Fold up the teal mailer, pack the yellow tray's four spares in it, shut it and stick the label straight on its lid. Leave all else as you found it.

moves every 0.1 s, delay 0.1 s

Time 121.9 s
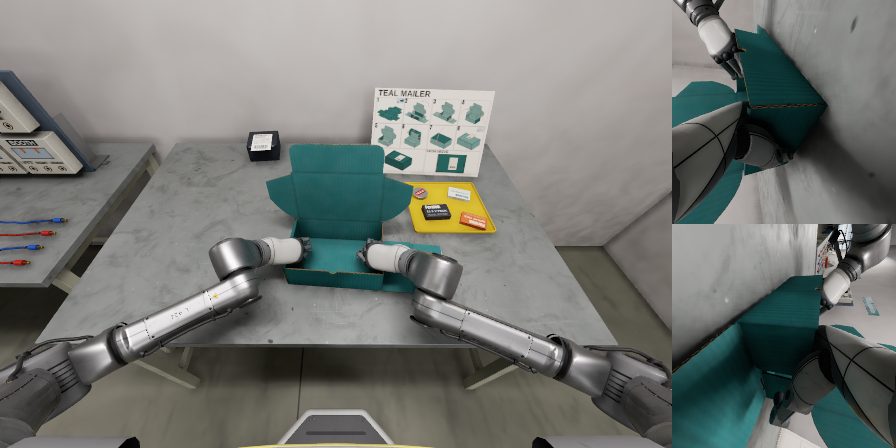C549 R532651356510561578401504510028t515519622i517580623m507547580r489543571e623620265 L469661365492571570400496493004t519448633i524428634m507427635r489426631e385622271 E500549

R511474475490499502500 Lt504470483
R517482490485498502500 Lt504470483
R520490502482498503500 Lt504470483
R521495508480498504500 Lt504470483
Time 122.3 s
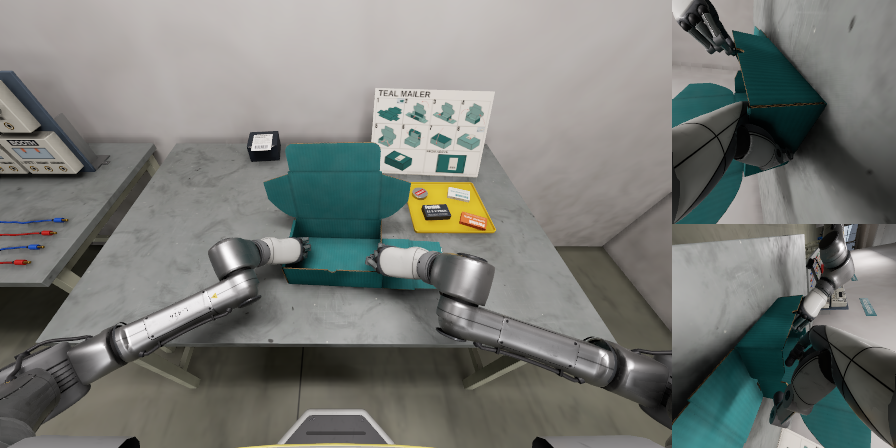C549 R538642347507573568400503507027t515520622i517581623m507547580r489543571e635605270 L469661366493571570400496493004t519448633i524428634m507427635r489427631e385621271 E500549

R521496510480498504500 Lt504470483
R521496511480498504500 Lt504470483
R521496511480498504500 Lt504470483
R522498512480498504500 Lt504470483
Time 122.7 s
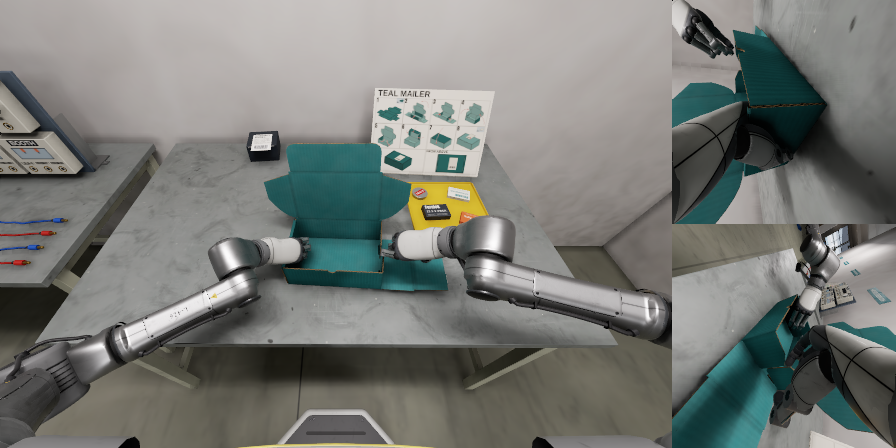C549 R547642349501589545400499504027t515520622i517581623m507547580r489543571e642583279 L469661365493571570400496493004t519448633i524428634m507427635r489427631e384621271 E500549

R523500511480498504500e503460520 Lt504470483
R523504511480499504500 Lt504470483
R523508511480499504500 Lt504470483
R522512511480499504500 Lt504470483
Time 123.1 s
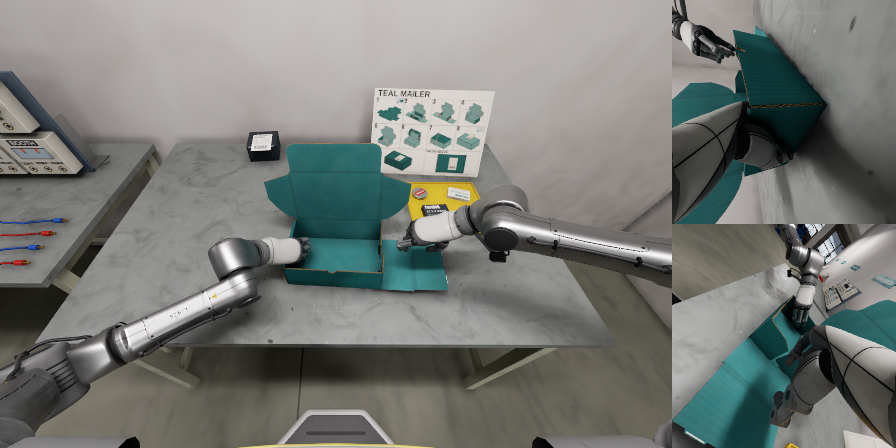C549 R556644353495598519400494503027t515520622i517581623m507547580r489543571e643571286 L469661365493571570400496493004t519448633i524428634m507427635r489427631e384621271 E500549

R522515510481499504500 Lt504470483
R523518510481499504500 Lt504470483
R523520510480499504500 Lt504470483
R522527508483499503500 Lt504470483
